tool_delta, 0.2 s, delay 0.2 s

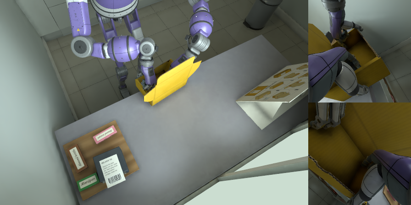R -32 890 505, -44 89 -6, 55 22 -81, 68, tips 15 -8 123, 15 105 123, 6 44 74, -10 40 67. L 138 906 595, -5 100 -3, 81 6 58, 45, tips 15 -17 125, 21 -77 125, 5 -77 125, -13 -76 122. Base. Camera 935, 2 91 42, 100 -3 0

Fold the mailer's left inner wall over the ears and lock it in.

R504498514504501498499t500500500i500500500m500500500r500502501 L499504501500500500476t500490499i500507499m499504499r500504500 B500500500
